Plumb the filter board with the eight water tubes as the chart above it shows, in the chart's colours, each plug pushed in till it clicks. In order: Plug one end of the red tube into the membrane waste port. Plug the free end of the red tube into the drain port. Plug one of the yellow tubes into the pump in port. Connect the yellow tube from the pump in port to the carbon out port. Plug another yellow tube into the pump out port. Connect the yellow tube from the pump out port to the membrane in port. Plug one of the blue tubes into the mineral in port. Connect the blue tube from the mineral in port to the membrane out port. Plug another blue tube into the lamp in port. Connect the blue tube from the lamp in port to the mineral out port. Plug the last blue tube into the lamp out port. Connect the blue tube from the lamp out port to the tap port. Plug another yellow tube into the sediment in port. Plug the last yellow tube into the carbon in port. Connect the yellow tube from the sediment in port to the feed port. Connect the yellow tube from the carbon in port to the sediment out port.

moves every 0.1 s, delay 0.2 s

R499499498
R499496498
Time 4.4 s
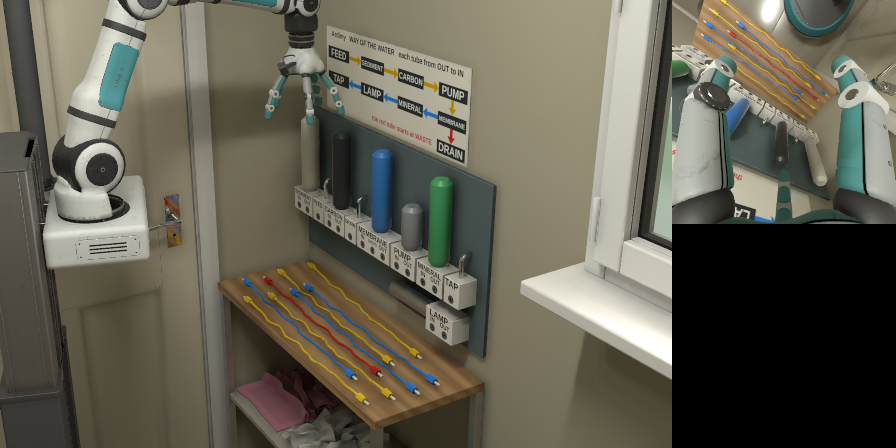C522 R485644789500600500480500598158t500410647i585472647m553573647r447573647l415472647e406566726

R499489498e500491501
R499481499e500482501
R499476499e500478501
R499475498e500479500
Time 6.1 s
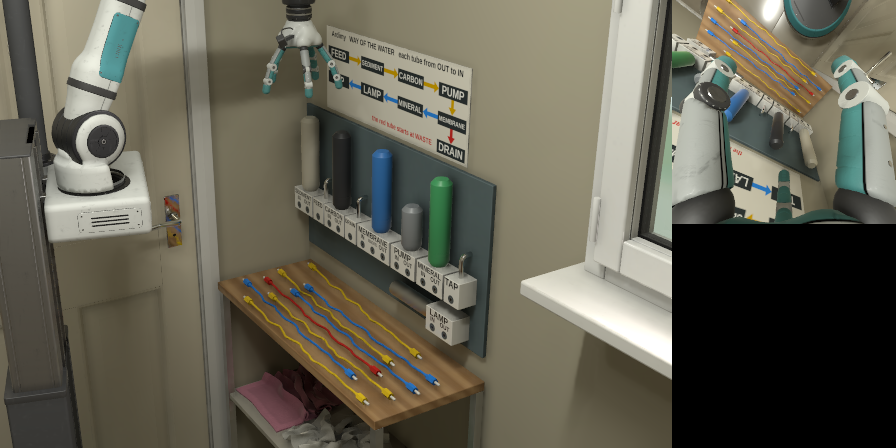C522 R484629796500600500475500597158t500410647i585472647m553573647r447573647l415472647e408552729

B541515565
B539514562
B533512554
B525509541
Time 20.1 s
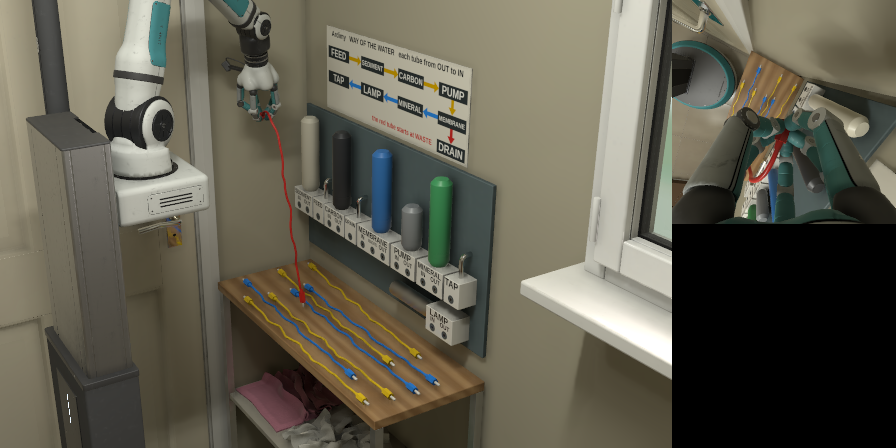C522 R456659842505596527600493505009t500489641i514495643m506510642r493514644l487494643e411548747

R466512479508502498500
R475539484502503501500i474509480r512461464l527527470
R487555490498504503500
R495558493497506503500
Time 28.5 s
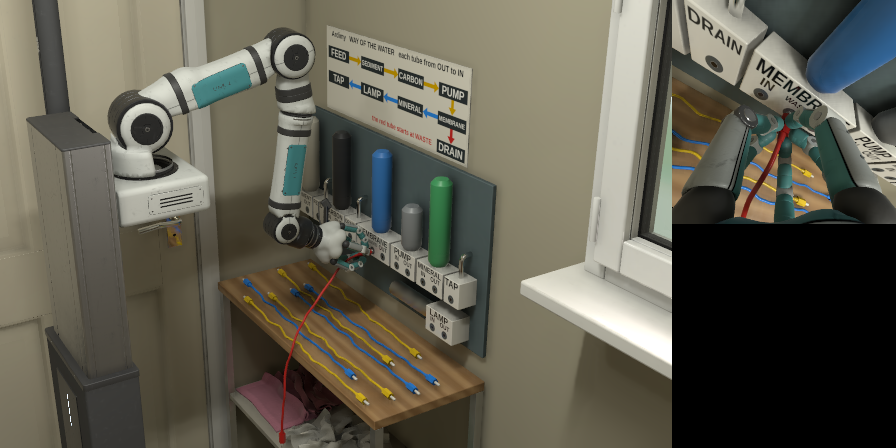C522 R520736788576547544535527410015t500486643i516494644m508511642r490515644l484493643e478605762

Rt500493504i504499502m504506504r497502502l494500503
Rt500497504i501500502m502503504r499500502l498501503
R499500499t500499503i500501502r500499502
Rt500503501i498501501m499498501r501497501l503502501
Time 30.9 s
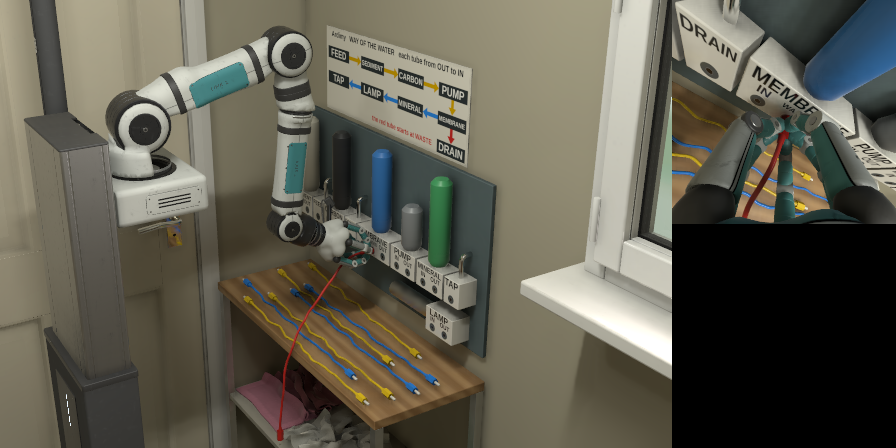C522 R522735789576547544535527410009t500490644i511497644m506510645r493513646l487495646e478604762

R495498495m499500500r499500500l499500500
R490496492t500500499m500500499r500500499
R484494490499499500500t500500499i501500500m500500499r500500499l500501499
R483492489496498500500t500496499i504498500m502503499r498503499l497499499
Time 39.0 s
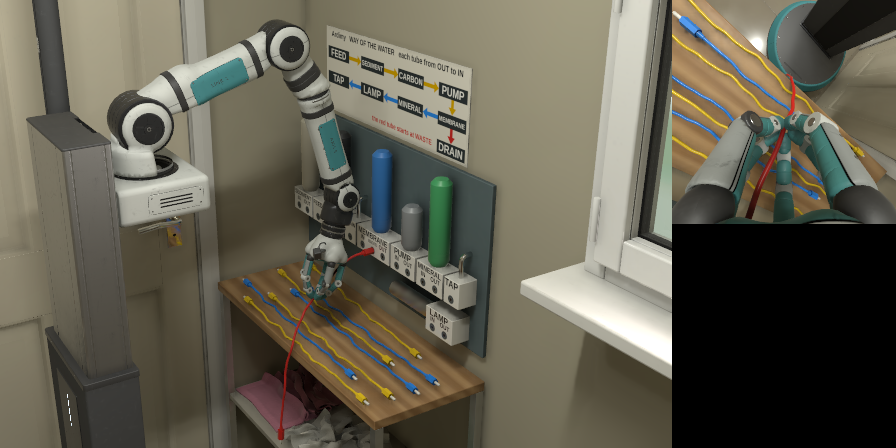C522 R490755770472594480468511594009t500488646i512496646m507510646r493510646l488496646e475601766

R476500505497516506500t500499501i501500501m501501501
R476500505498517506500
R478499507498518505500
R477500508498518505500
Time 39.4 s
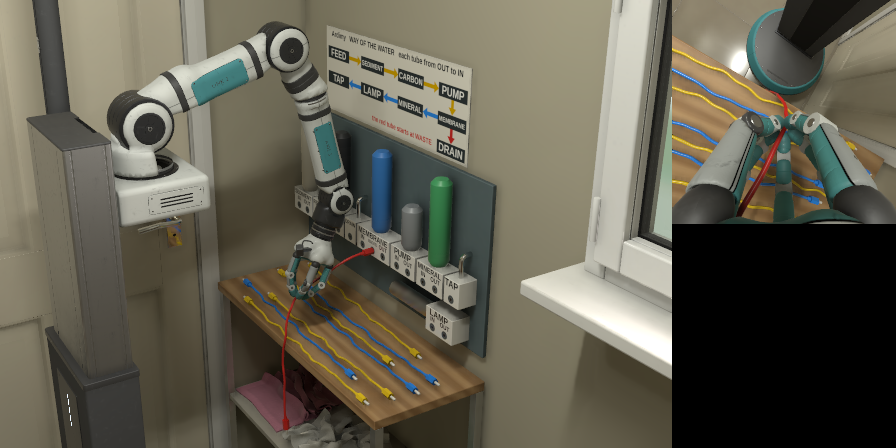C522 R480756773462590482485514598010t500487647i512496647m507510647r492510647l487496647e474603768

R473501510499517505500
R467501512500515505500
R461502514500513506500r501499499l502500499
R458504514500511505500
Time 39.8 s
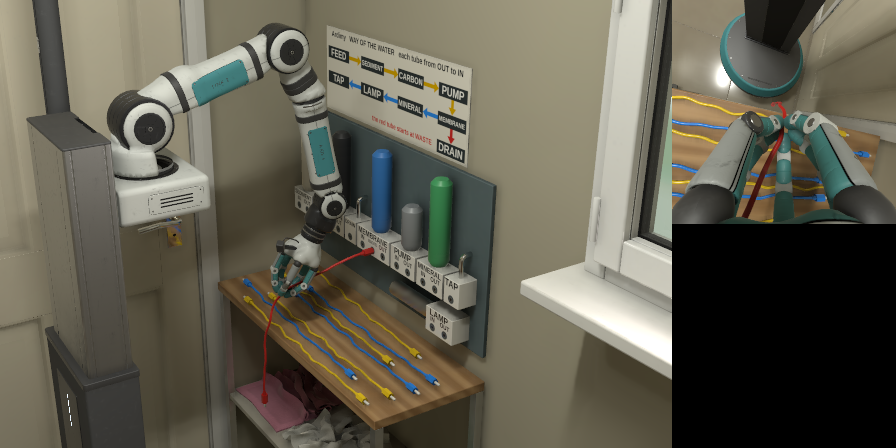C522 R468756778451587492512516598010t500487647i512496647m508511647r492511647l487496647e474604769

R458505513500509504500r502499499
R458505511500507504500l502500499
R458506510501506503500
R458507509501505502500
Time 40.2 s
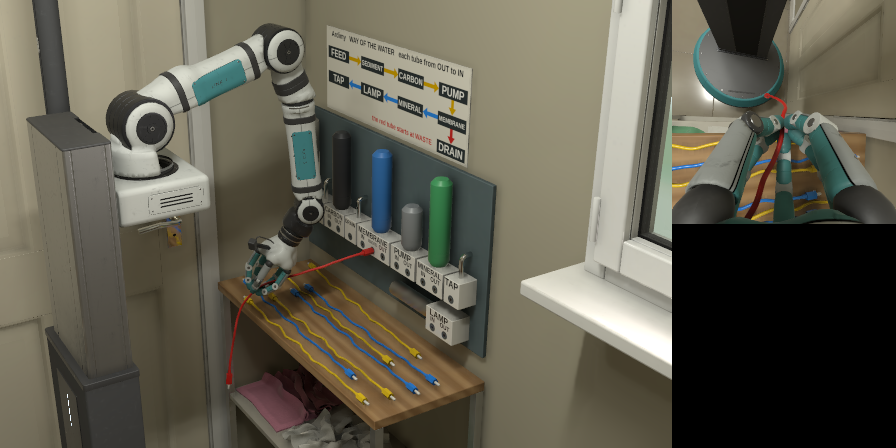C522 R452758784445584498523518596010t500487647i512496647m508511647r493510647l488496647e471605774

R457508508500503502500
R457509507500502502500
R457509506501502501500
R457509505501502498500r501499500
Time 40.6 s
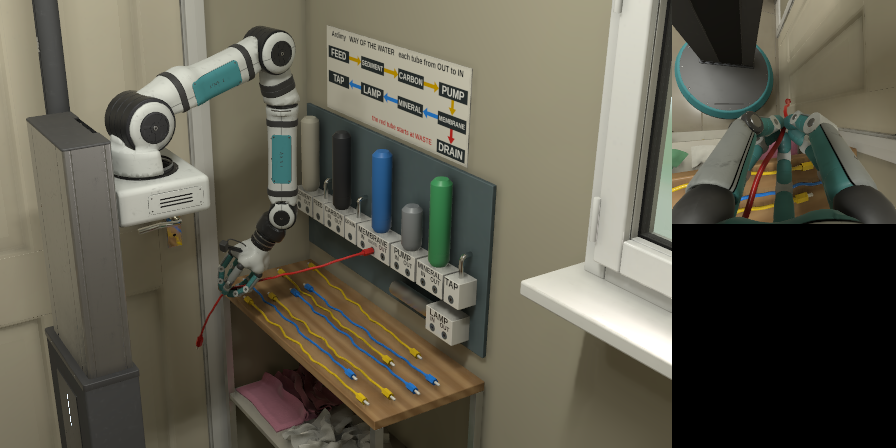C522 R432762790442582501528519594010t500487647i512496647m508511647r493510647l488496647e464609786

R457508504501502496500
R457509503501501494500
R458509502500501493500
R462508502500501493500r500499499l501500500
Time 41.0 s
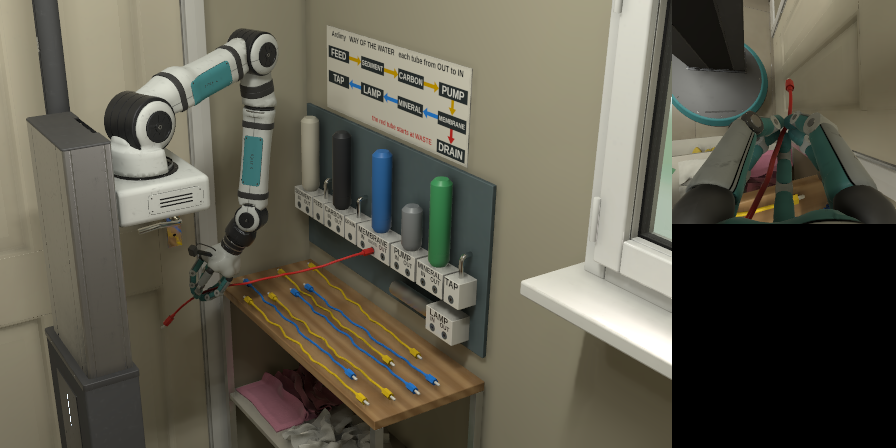C522 R416765792446584503531517593010t500487647i512496647m508511647r493510647l488496647e456611794

R468507501500501493500
R476506500500501494500
R482504500500500496500
R488502500501500498500r501500500
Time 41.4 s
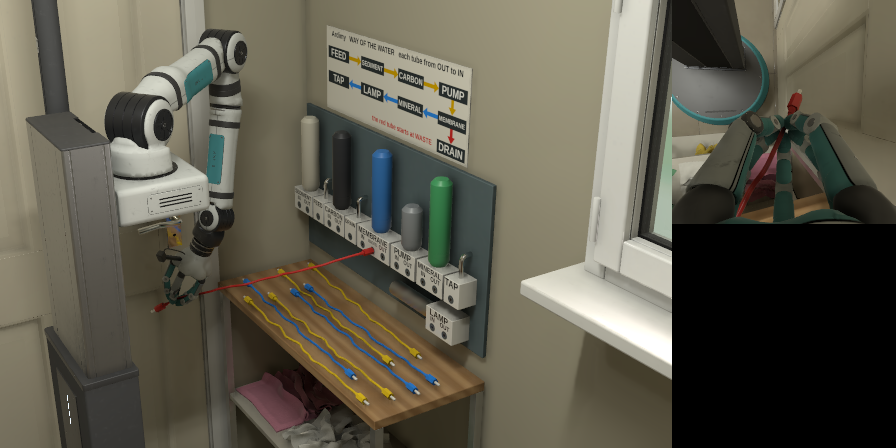C522 R400769793455589502533515593010t500487647i512496647m508511647r492510647l488496647e438613807

R492501499
R495500499l501501499
R498500499500500500500
R499500499
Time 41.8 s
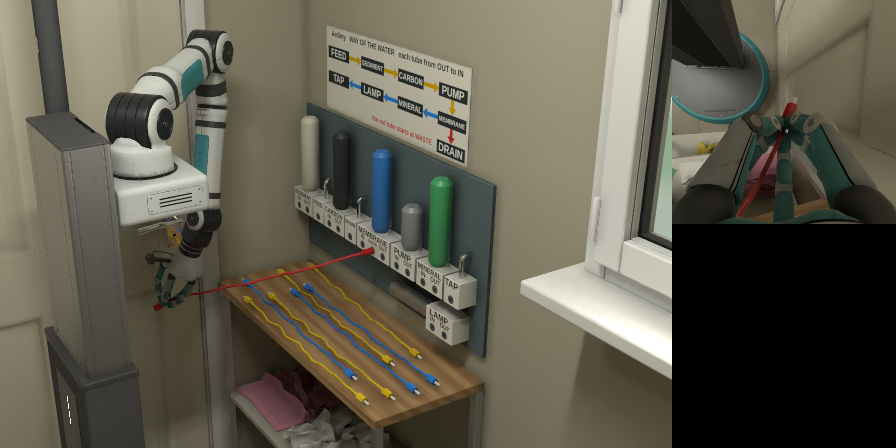C522 R396770794458591502534513593010t500487647i512496647m508511647r492510647l488496647e429614810

Rl502500499
Ri501499500
Rr501499499
Rt500499500i503499500m501501500r500500499l500500499
Rt500498500i504498501r499502499l499499499
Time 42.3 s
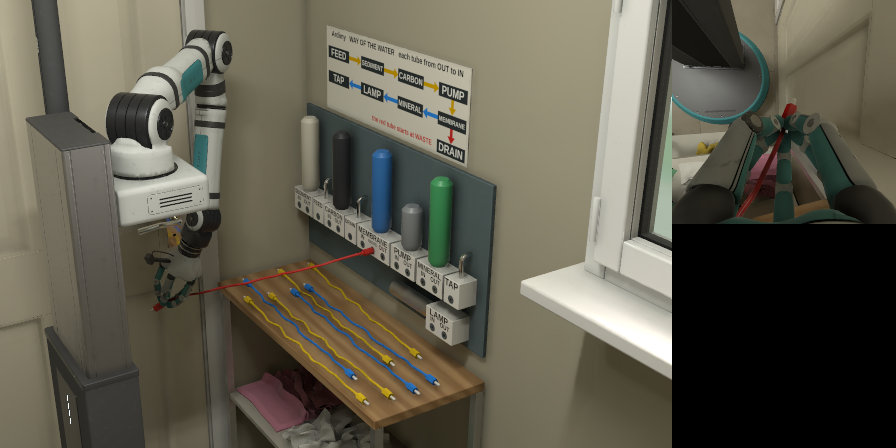C522 R396771794458591502534514593010t500487647i511496646m508511647r492511647l487496647e429614811

R497500499t500498500i505498501
R495500499m501501500r499502500l499499499
R494501499
R494501499i500501500
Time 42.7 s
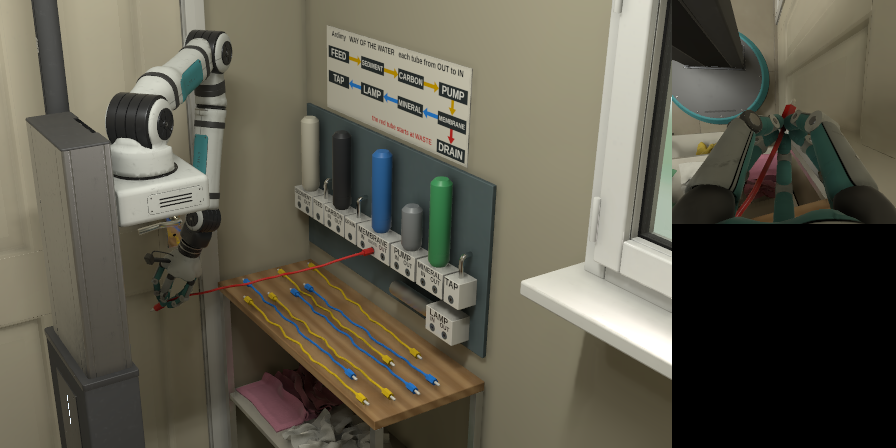C522 R395771794458591502534514593013t500485647i515495646m508512647r491512646l486496646e428614811

R494501499i499501500
R495501499i498501500r500499500l500501500
R496500499
hold
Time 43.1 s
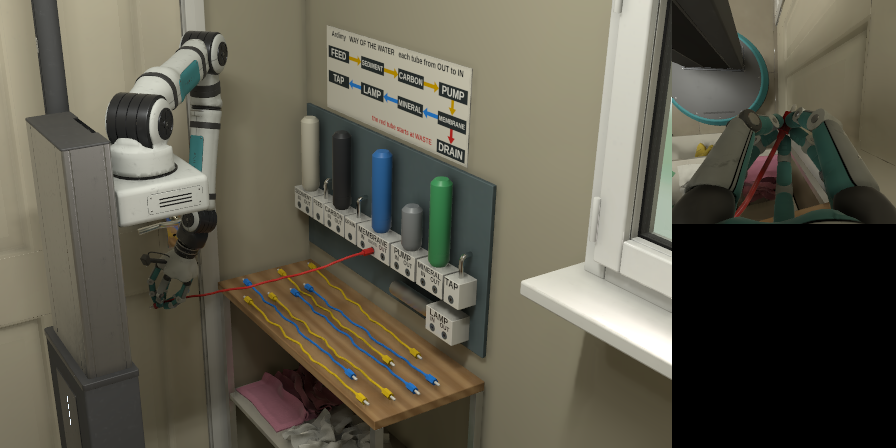C522 R393771794458591502534514593015t500485647i516495647m509512647r491513646l485495646e426615812

Rr501498500
Rl502500501
R499500499
Rr502497499l502501500
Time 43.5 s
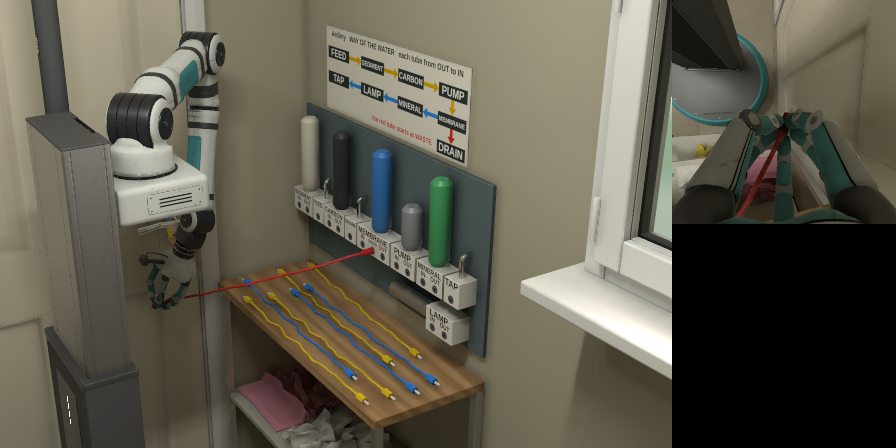C522 R392771794458591502534514593015t500485647i515495647m509512647r490514647l484495646e425615812

hold
Rl503501499
Rt500504500m498497500r502498499
R500499499t500505500m497496500l502501499
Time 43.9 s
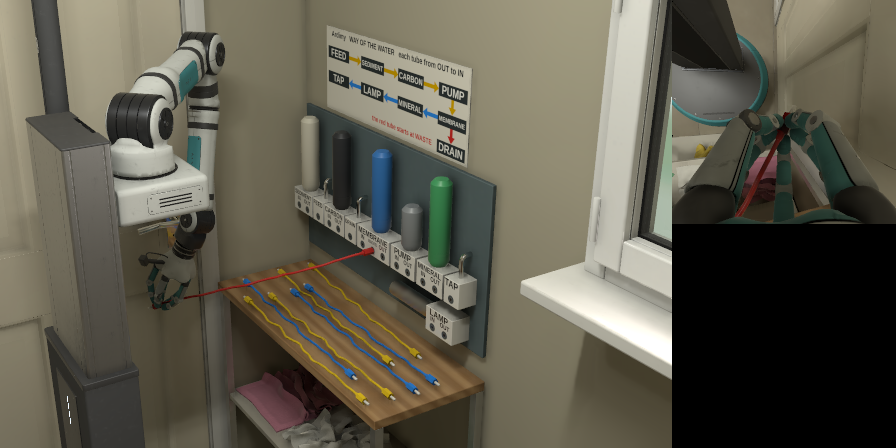C522 R392772794458591502534514593015t500485647i515495647m509512647r490513648l485495648e424615812

R502499499t500505500m497496500r501498499
R504498498t500506497i492502496m495493496r506491495l510504495
R507497498500501499500t500518488i476508484m485479482r517477482l526509482
R511495499499502499500t500523483i469510476m480473473r521471473l533511474
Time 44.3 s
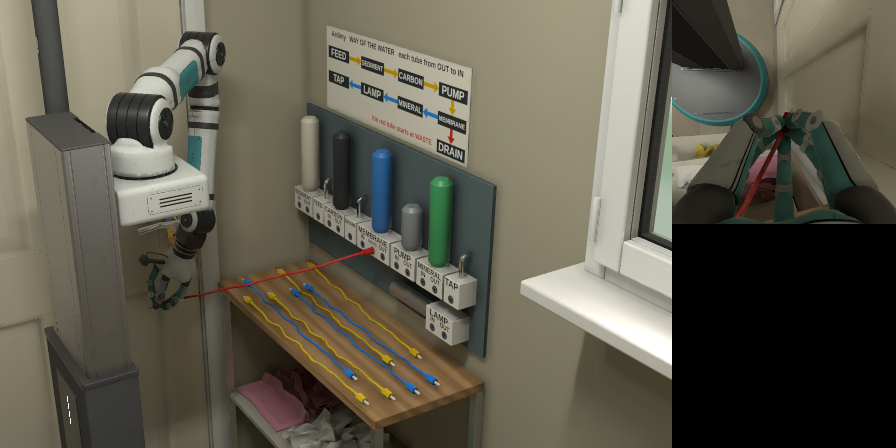C522 R393771794458591502534514593012t500488648i515495647m508511648r490513648l485495648e425615812

R517492500496505498500t500523483l532511474
R523489500492509495500
R526486501490512491500i474508479r518472475l530512476
R527484502490514489500t500523483i472508477m480473473r519471473l531513474
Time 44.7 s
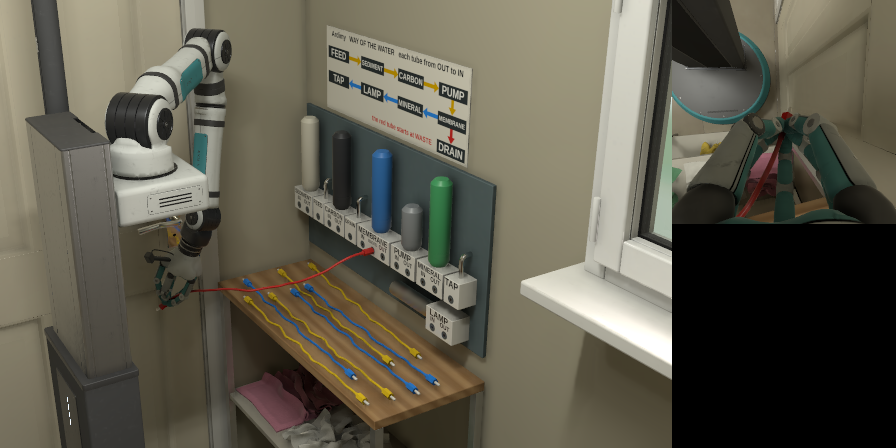C522 R397770794459591501537515591007t500490646i508498644m506509646r494512646l489495646e429612810

R528484503490514488500t500527479i468510470m478469466r522467466l536514467
R528484503492514487500t500530475i465511465m476466460r523464460l538515461
R527483503494513485500
R521486502496511488500r523465461l538515462
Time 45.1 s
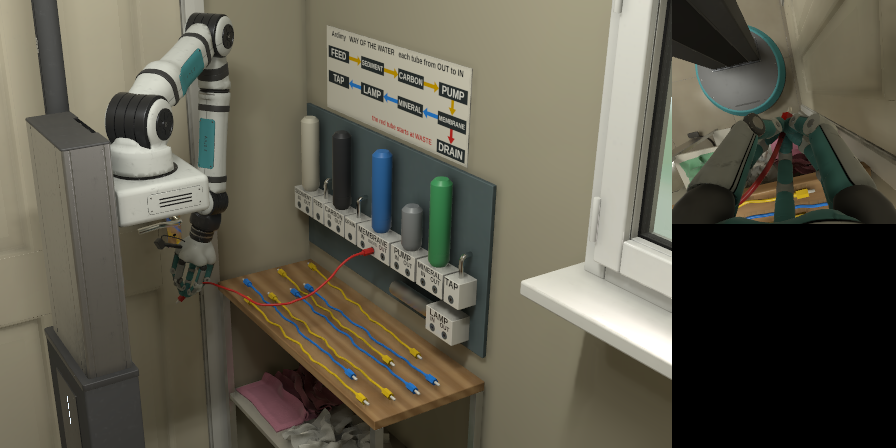C522 R410763795472596494557521579007t500490646i509498644m506509646r494512646l490495646e431602806

R513491502498507492500t500529476
R508494500499504494500t500527479i467510470m477469466r521467466l535514467
R507495500499504495500t500522484i473508478m481474474r518472474l530512475
R506495499499504496500t500521485i474508479m481474475r517472475l529512476
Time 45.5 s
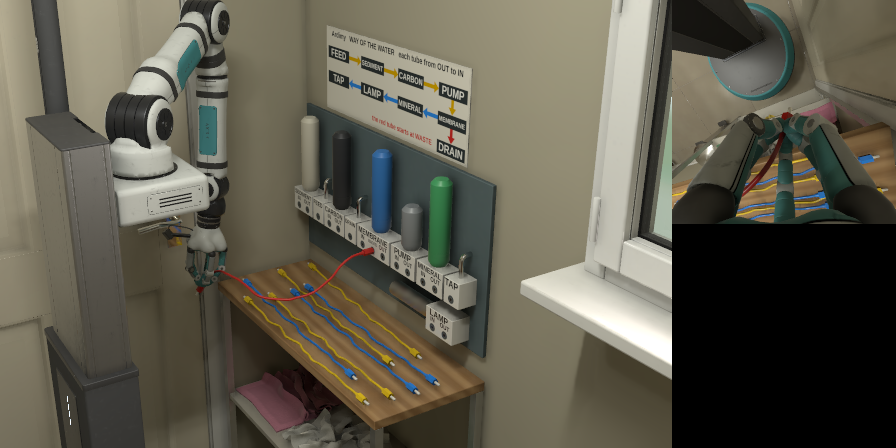C522 R419758796487599491572516568006t500491646i509498644m506509646r495512646l490495646e429594803

R506495498499504496500
R507495499499503495500
R506496500500503496500
R502497499500502498500
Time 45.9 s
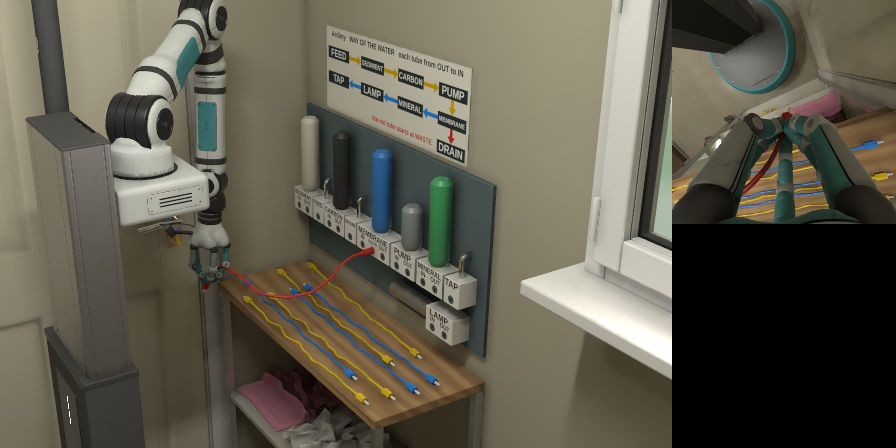C522 R423756797493599491577511563007t500490646i509498644m507509646r494512646l490495646e427592802

R500499498m484475476
hold
hold
Rt500500499i501499501m499497499r501495498l503505498
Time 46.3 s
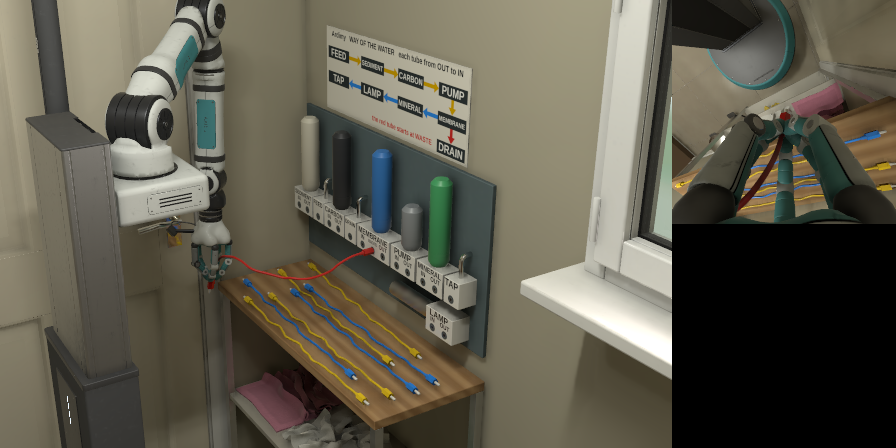C522 R424755797496600491579508561004t500492645i507499643m504508645r495511646l491493646e427591802

Rt500509494i489503493m492487490r509485489l515509489
Rt500517488i479506484m485478480r515476479l526513479
R500500498t500521485i474508478m482474475r518472474l531514474
Rt500521485i474508478r518472473l531514473
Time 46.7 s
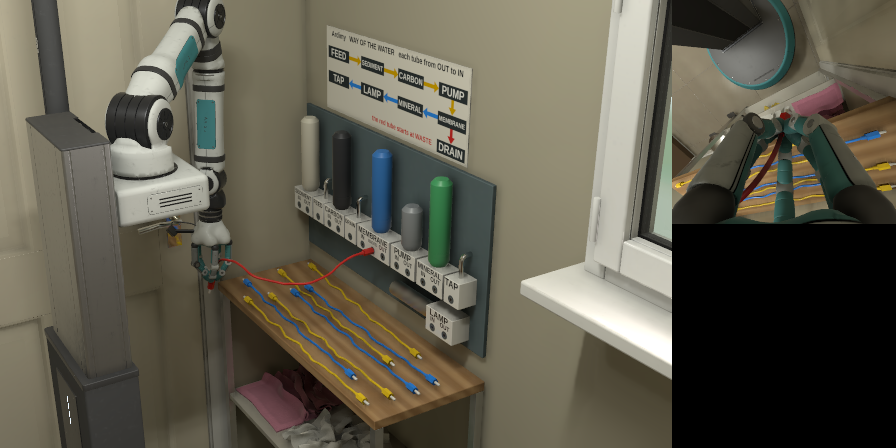C522 R424755797496600491579508561006t500491645i508498644m505509646r494512647l489493647e427591802

Rt500521485m482474474r519471473
Rr519471472l531515472
Ri474508477
Rt500519486i475507480m483475476r518473475l528515475
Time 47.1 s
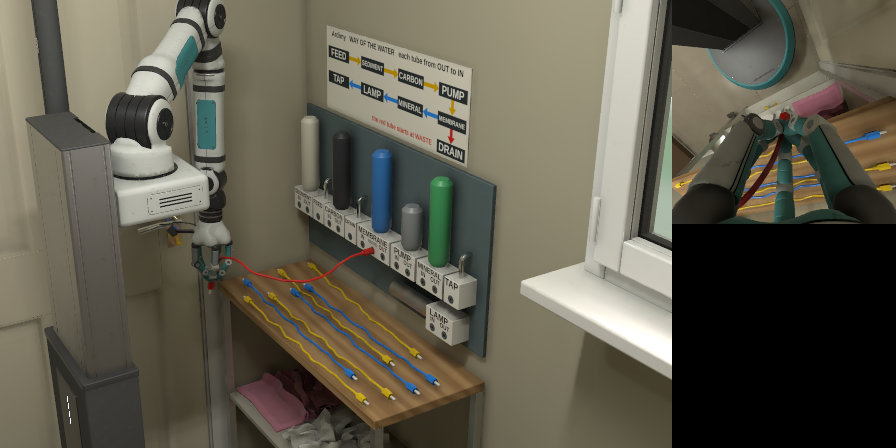C522 R425755797496600491579508561003t500492645i507499643m504508645r494511646l490493646e427591802

hold
hold
hold
Rl529514475
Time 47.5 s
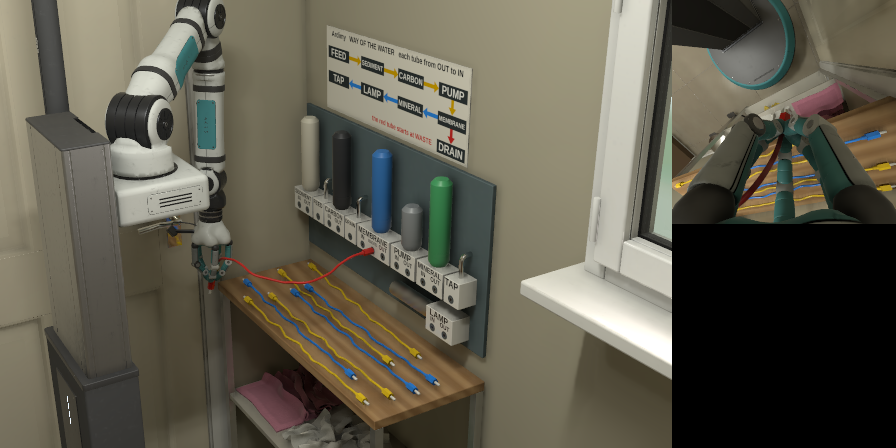C522 R425755797496600491579508561003t500492645i507499643m504508645r494511646l490493646e427591802

R500499497
R502499497500501499500
R504499497500503498500
R506498498500504497500
R509497498500506495500
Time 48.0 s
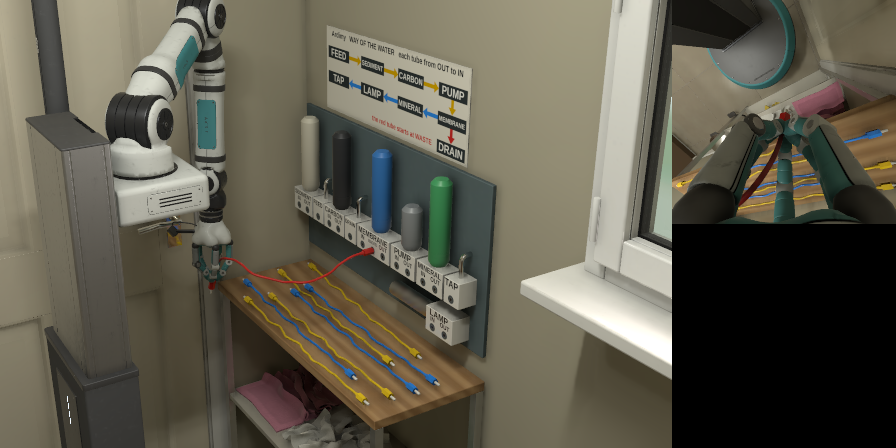C522 R425755797497600491580508560003t500492645i507499643m504508645r494511646l490493646e427591802

R514495498500508492500
R519493499501510489500
R524490500502513487500
R527487502504516485500
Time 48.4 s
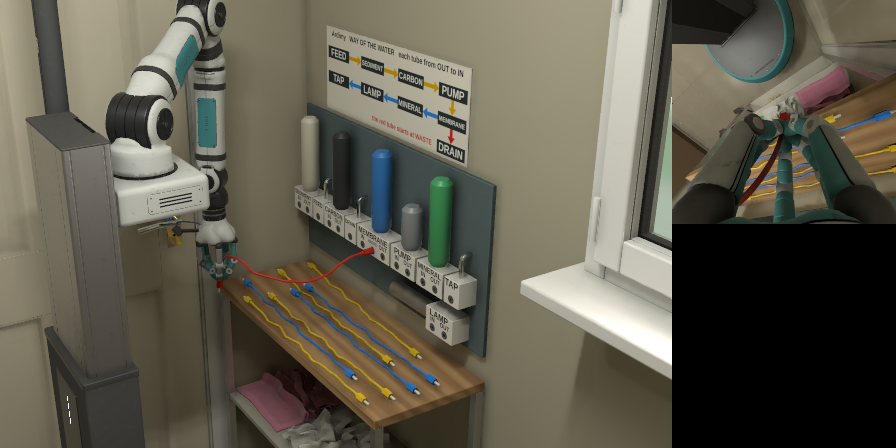C522 R432753797507599491587498550003t500492645i507499643m504508645r494511646l490493646e427589801

R530485503506517484500t500522483i472508476m482472472r520470470l532516470
R532482506510519482500t500524480i469509471m480470467r522468465l535517465
R535480508514521481500t500527478i467510467m478468462r523465461l538518461
R535479510518522482500
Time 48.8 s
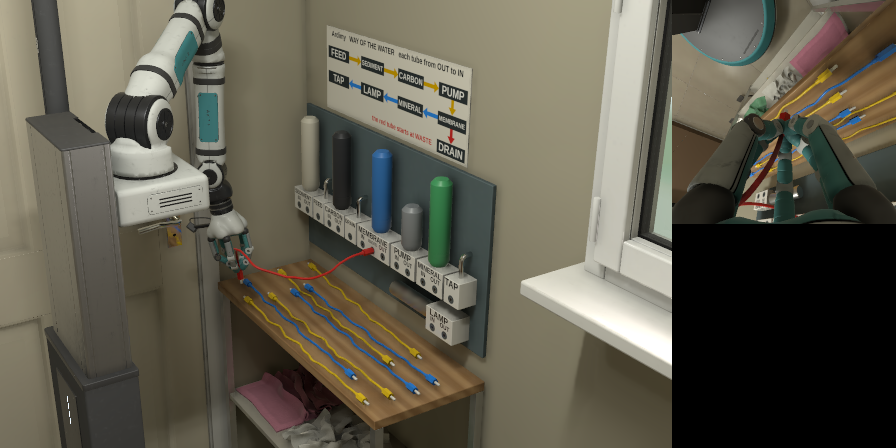C522 R444748798525597494593478529003t500492644i507499643m504508645r494511646l490493646e427586799

R534478510521521484500t500526478
R533478510523521487500
R532479510524520489500
R532480509526520491500
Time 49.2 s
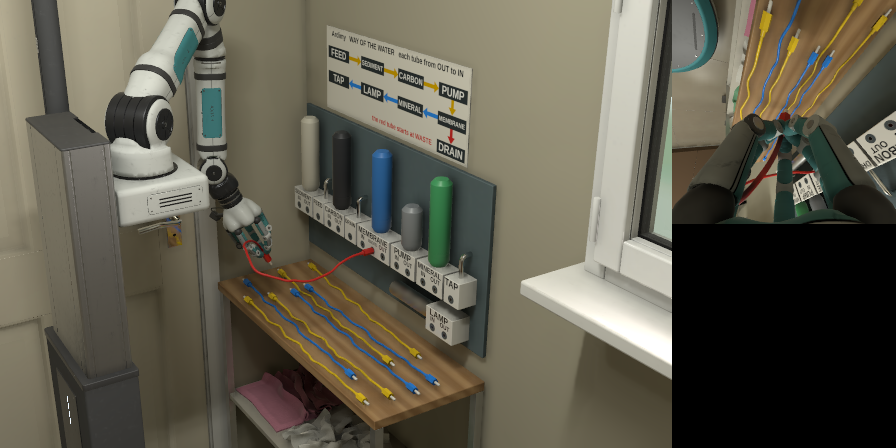C522 R459739803548588507588453490003t500493644i507499643m504508645r494511646l490493646e428583796

R531481508527519494500
R530483507528518496500
R530485505528518497500
R531488501529518499500
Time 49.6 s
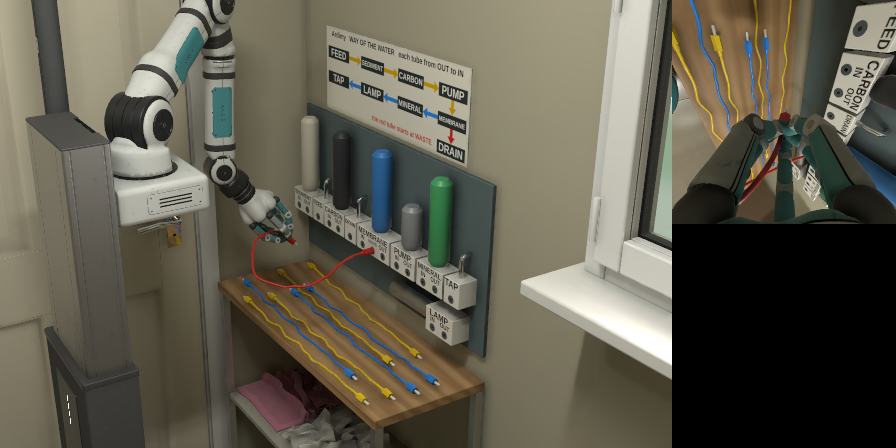C522 R474730808561576522573456448003t500493644i507499643m504508645r494511646l490493646e433581792

R532493497529518500500
R531501492528517502500
R528510488528517505500
R522514488525515506500
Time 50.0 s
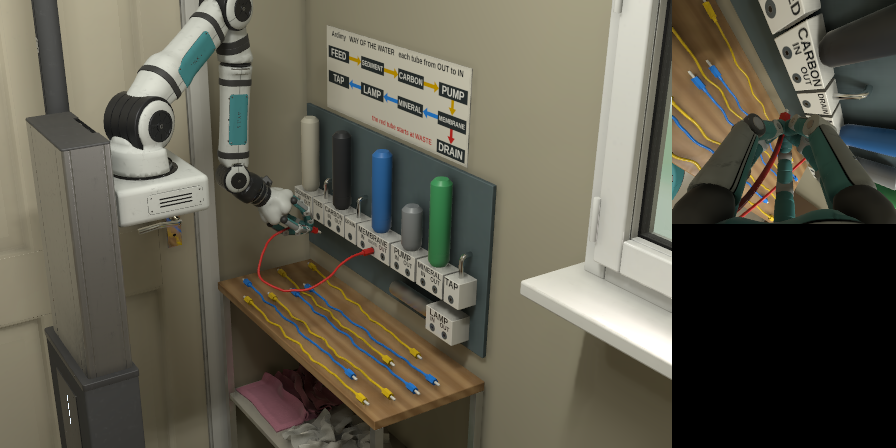C522 R487726809570563534554484418003t500493644i507499643m504508645r494511646l490493646e443584789

R516514491521511505500
R510511496515506503500
R506507499510504502500
R504503500506502501500t500524481i469509471m480470467r522468465l535517465
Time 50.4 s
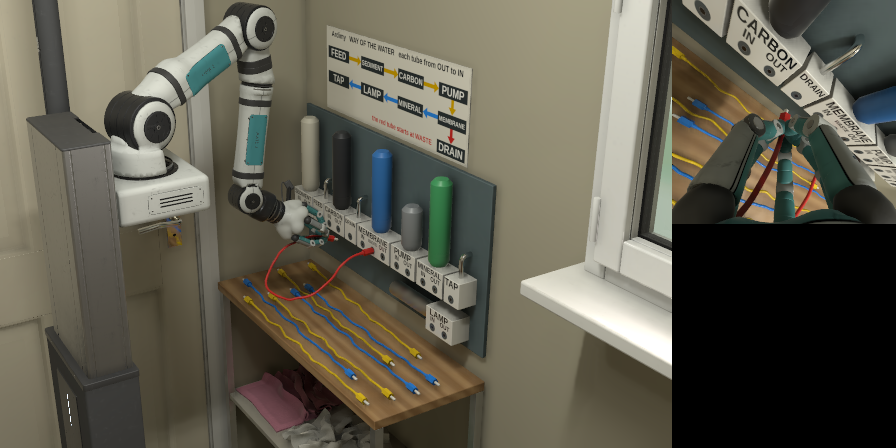C522 R497732805573555541537520409003t500493644i507499643m504508645r494511646l490493646e458597786

R502501500503501501500t500519486i475507479m483475475r518473474l530515474
Rt500518487i476507480m484475476r518473475l529514475
R501500499501500500500
hold
